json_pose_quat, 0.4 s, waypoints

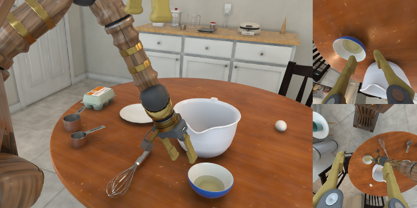R 358 66 517, 0 0 -100, 0 100 0, 100. L 534 219 107, 42 -6 -91, -48 83 -28, 46. Camera 206 -338 553, 36 84 -41, 92 -39 3
{"right": {"position": [0.358, 0.066, 0.517], "rotation": [0.000, 0.000, -1.000, 0.002], "gripper": 0.100}, "left": {"position": [0.534, 0.219, 0.107], "rotation": [0.198, -0.275, 0.937, -0.091], "gripper": 0.046}}

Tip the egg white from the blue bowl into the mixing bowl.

{"left": {"position": [0.567, 0.214, 0.053], "rotation": [0.198, -0.275, 0.936, -0.092]}}
